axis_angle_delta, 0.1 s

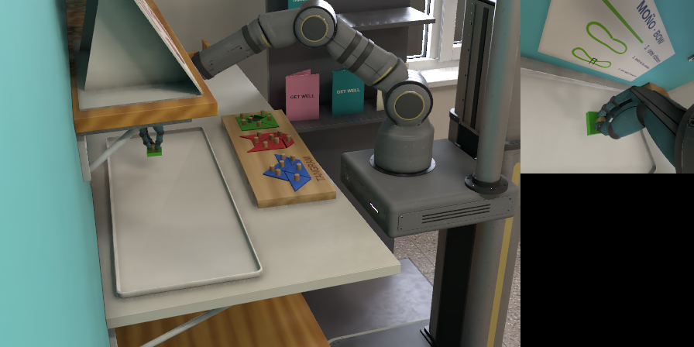R 603 -245 74, 0 0 -100, 67 -74 1, 7, tips 13 28 104, 20 48 105, 6 48 105. Base. Camera 729 1294 736, -22 -87 -44, -96 26 -3

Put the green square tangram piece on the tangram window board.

position: -7.8 -5.2 0.2; rotation: 0.03 0.03 -1.00 11.2; gripper: 0.4; thumb: 0.0 0.1 0.0; index: 0.0 -0.1 0.0; middle: 0.0 0.0 0.0
